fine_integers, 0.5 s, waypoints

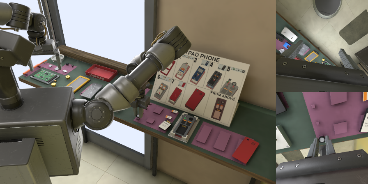R 373 -414 37, 1 0 -100, -56 -83 0, 20. L 387 -15 331, 0 0 -100, 0 100 0, 110. Base. Camera -608 -363 941, 79 -4 -61, -6 -100 -1
37321,-41379,3747,-30056,9136,-87,2018,38691,-1541,33053,8,-31405,-8,11000,0,0,0

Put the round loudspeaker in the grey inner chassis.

34545,-60154,5190,-30068,9144,-82,1906,38649,-1564,33068,8,-31411,-5,11000,-1,1,2
